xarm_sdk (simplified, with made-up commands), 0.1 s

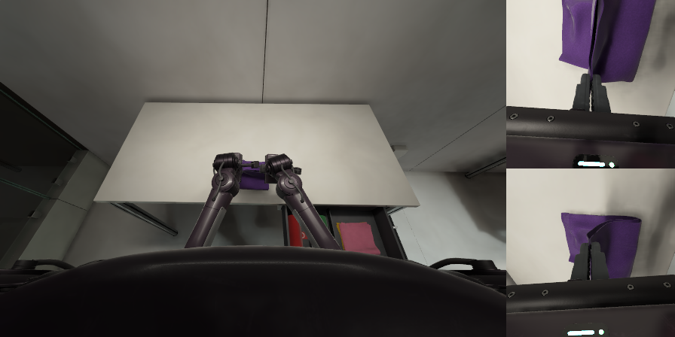R 517 -61 980, 43 11 -90, -90 3 -43, 3. L 523 57 979, 42 -14 -90, -90 4 -43, 3. Base. Head 0 58. Camera 123 0 1641, 53 0 -85, 0 -100 0
right.set_servo_cartesian([517.5, -61.4, 979.8, -154.3, 6.4, -89.1])
right.set_gripper_position(20)
left.set_servo_cartesian([523.0, 57.1, 979.2, -154.6, -6.2, -95.4])
left.set_gripper_position(20)
base.move(0.0, 0.0, 0.0)
head.move(0.0, 58.1)

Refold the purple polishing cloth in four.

right.set_servo_cartesian([532.1, -61.4, 967.1, -156.4, 6.4, -89.4])
right.set_gripper_position(25)
left.set_servo_cartesian([537.6, 57.0, 966.5, -156.6, -6.4, -95.2])
left.set_gripper_position(25)
base.move(0.1, 0.1, 0.0)
head.move(0.0, 58.0)
